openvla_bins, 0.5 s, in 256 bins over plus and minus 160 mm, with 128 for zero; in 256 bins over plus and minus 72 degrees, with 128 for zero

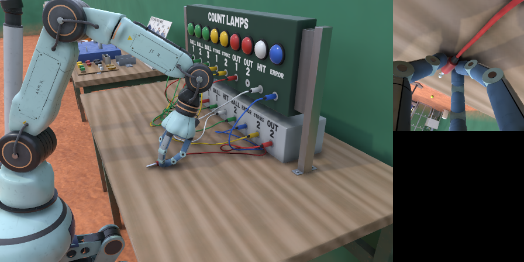R -86 85 889, -37 89 26, 49 42 -77, 10, tips 0 -25 147, 3 2 146, -9 4 149. Base. Camera 473, -3 -90 -43

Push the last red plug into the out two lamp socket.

128 128 128 128 128 128 89 128 157 106 95 109 86 160 110 86 128 128 128
